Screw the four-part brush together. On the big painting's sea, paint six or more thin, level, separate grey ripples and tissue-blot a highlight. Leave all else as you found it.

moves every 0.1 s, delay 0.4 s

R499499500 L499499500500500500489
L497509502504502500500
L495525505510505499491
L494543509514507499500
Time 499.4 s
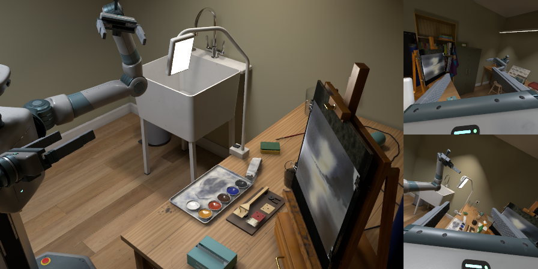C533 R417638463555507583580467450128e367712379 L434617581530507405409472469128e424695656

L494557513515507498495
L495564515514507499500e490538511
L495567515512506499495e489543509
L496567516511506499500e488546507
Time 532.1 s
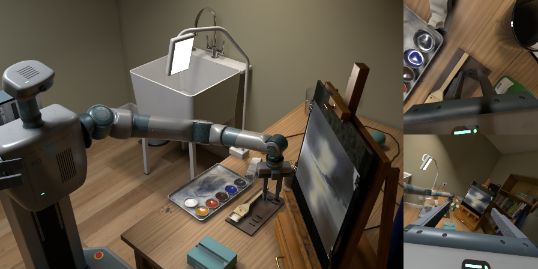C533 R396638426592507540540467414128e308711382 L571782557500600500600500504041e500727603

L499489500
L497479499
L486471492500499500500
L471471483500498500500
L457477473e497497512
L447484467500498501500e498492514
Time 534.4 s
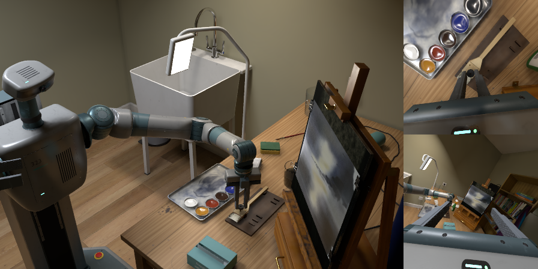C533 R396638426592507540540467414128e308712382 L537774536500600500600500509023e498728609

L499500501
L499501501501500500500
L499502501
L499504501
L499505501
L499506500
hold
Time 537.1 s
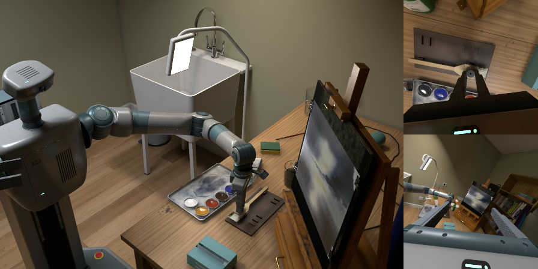C533 R396638426592507540540467414128e308712382 L537777536500600500454500411023e499723611

L500500499499570501500
L499500499500570501500
L499500499500570501500
L499500499499570500500
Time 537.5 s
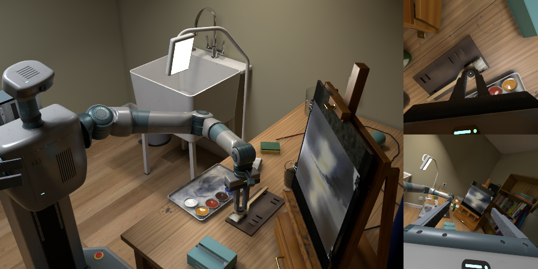C533 R396638426592507540540467414128e308712382 L537777536500600501404500472023e499721611

L499500500499570500500
L499500500499570500500
L499500500500570500500
L499500500500570500500
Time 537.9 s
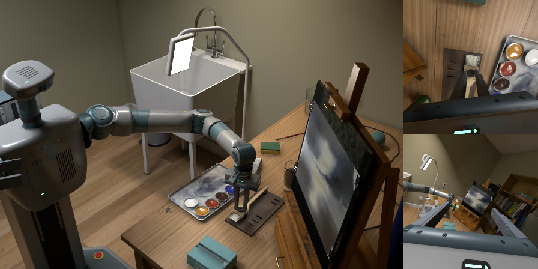C533 R396638426592507540540467414128e308712382 L537777536500600501413500550023e499720611

L499500500500570500500
L499500501500570500500
L499500501500570500500
L499500501501567500500
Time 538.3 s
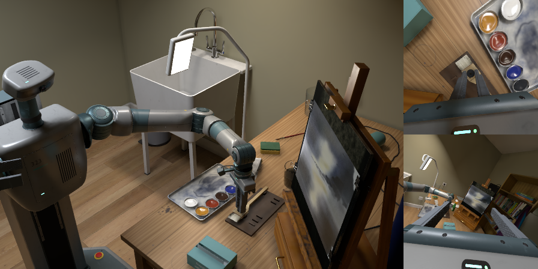C533 R396638426592507540540467414128e308712382 L537777536500600500476500597023e499718612

L499500501501548500500
hold
L500499501500509500500
hold
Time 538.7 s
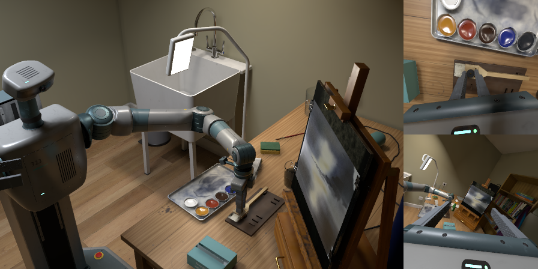C533 R396638426592507540540467414128e308712382 L537777536500600500553500585023e500717612

hold
hold
L499500500500479500510
L499500500500457500500
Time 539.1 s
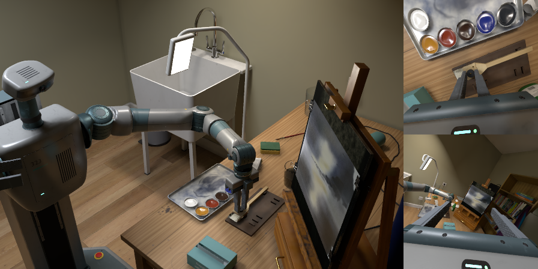C533 R396638426592507540540467414128e308712382 L537777536500600500583500556023e500717612

L499499500500440500500
L499499500500434500500
L499499501500432500500
L499499501500432500500
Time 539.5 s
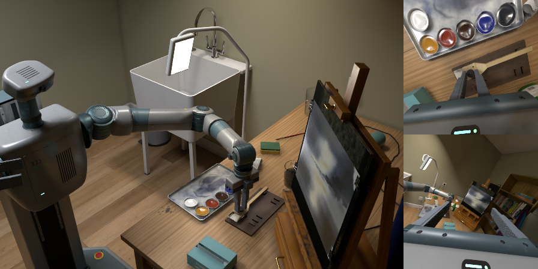C533 R396638426592507540540467414128e308712382 L537777536500600500581500559034e500717612

L500499501500432499500e500501499
L500499500500432499500
L499499500500432500500
L499499500500432500500
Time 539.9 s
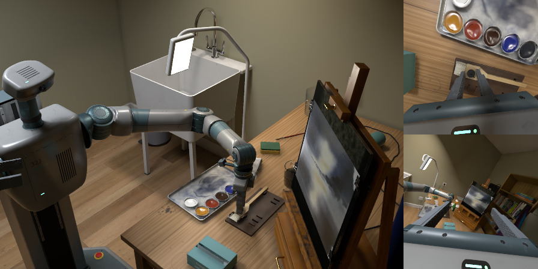C533 R396638426591507540540467414128e308711382 L537777536500600500522500598033e500718612

L499499501500432500500
L500499501500432500500
L499499501500432500500
L499499500500433500500
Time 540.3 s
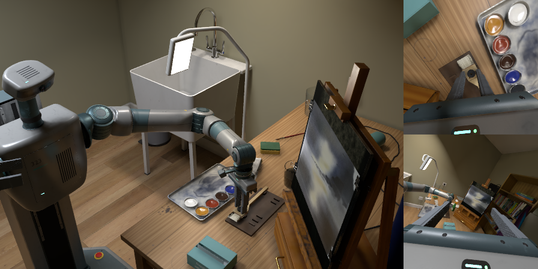C533 R396638426592507540540467414128e308711382 L537777536500600500447500585033e499719612

L499499500500433499500
L499499500500432499500
L499499500500432499500
L499499500500432500500
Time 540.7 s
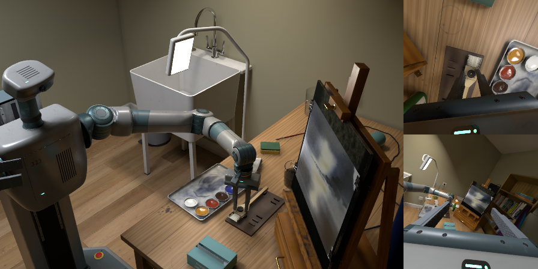C533 R396638426592507540540467414128e308711382 L537777536500600500403500522033e499720612

L499499500500432500500
L499499501500432500500
L499499501500432500500
L499499501500432500500
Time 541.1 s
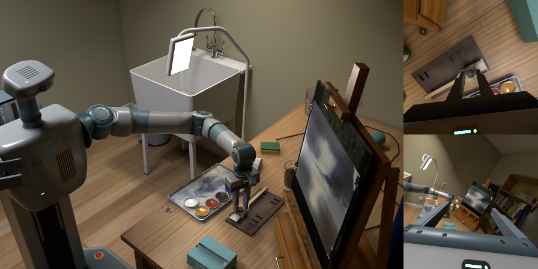C533 R396638426592507540540467414128e308711382 L537777536500600500415500447033e499722611

L500499500500432500500
L500499500501432500500
L500499500501433499500
L499499501501433499500
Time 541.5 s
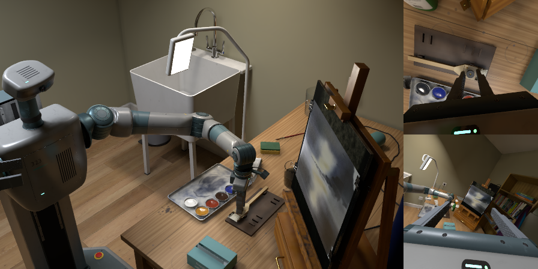C533 R396638426592507540540467414128e308711382 L537777536500600500477500403033e499724611

L499499501500432499500
L499499501500432500500
L499499500500432500500
L499500500500436500500
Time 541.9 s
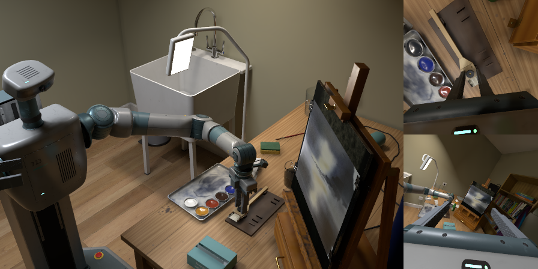C533 R396638426592507540540467414128e308711382 L537777536500600500552501415033e498726610

L499500500500454500500e500503497
L499499501500477500485
L499499501500500500500
L499500501500517500500
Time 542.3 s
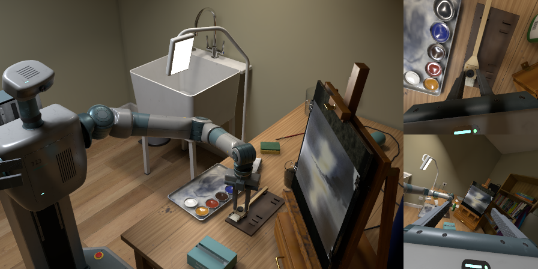C533 R396638426592507540540467414128e308711382 L537777536500600500597500476033e498728609

L499500500500536500500
L499500500500553500500
L500500500500565500500
L500500501500570500500
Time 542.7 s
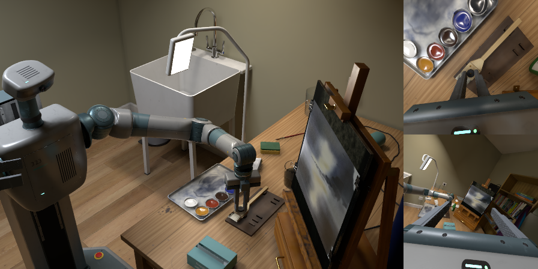C533 R396638426592507540540467414128e308711382 L537777536500600500599500514023e498729609

L500500501499571500500
L500500501499571500500
L500500500500571500500
L500500500500571500500
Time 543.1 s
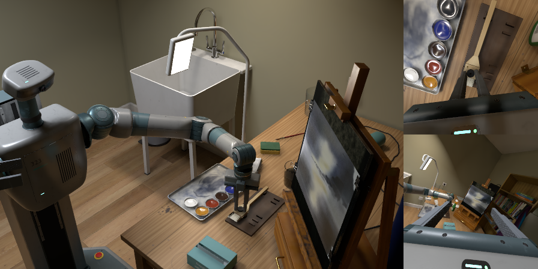C533 R396638426592507540540467414128e308712382 L537777536500600501593500463023e498727609

L500500500500571500500
L500500500499571500500
L500500500499572500500
L499499500499572500500
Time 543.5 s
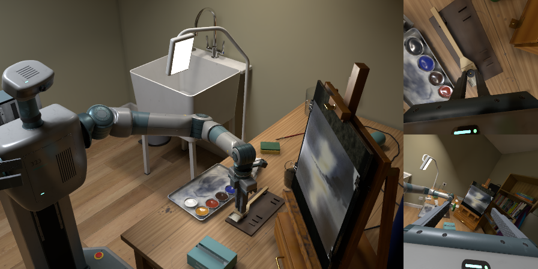C533 R396638426592507540540467414128e308712382 L537777536500600500536500407023e498725610

L499499500500572500500
L499499500500571500500
L500499500500571500500
L500499500500571500500
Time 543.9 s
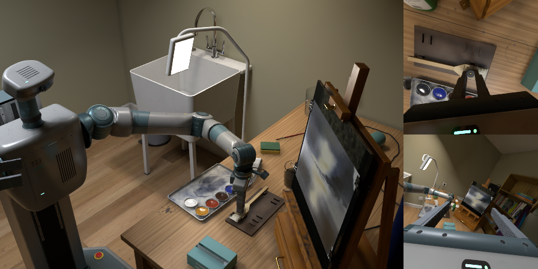C533 R396638426591507540540467414128e308712382 L537777536500600500457500410022e499723611

L499499500500571501500
L499499500500571501500
L499499500500571501500
L499499501500572500500
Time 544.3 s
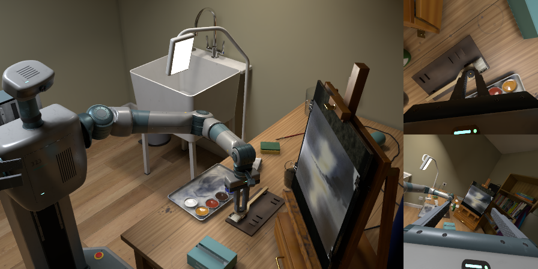C533 R396638426592507540540467414128e308712382 L537777536500600501404500470022e499721611

L499499501500572500500
L499499501500572500500
L499499501500571501500
L499499501500571501500
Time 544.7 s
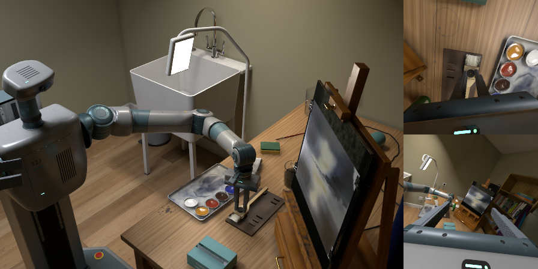C533 R396638426592507540540467414128e308711382 L537777536500600501413500550022e499720611

L499499501500571500500
L499499501500571500500
L499499501500571500500
L499499501500568500500
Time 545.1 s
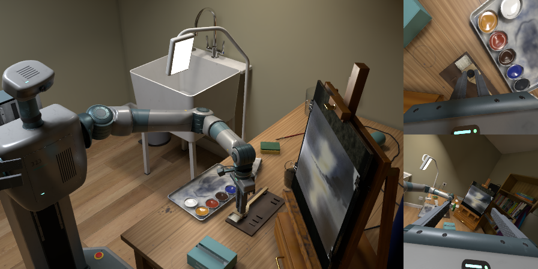C533 R396638426592507540540467414128e308711382 L537777536500600500478500597022e500718612

L499499501500549500500
hold
hold
hold
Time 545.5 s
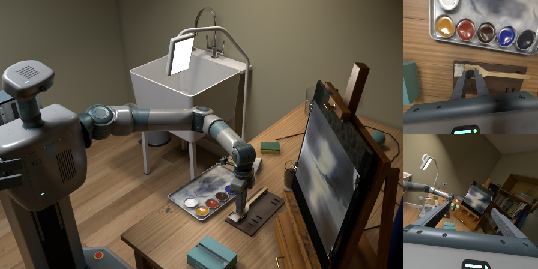C533 R396638426592507540540467414128e308711382 L537777536500600500556500583022e500717612

L499499500501501500500
hold
hold
hold
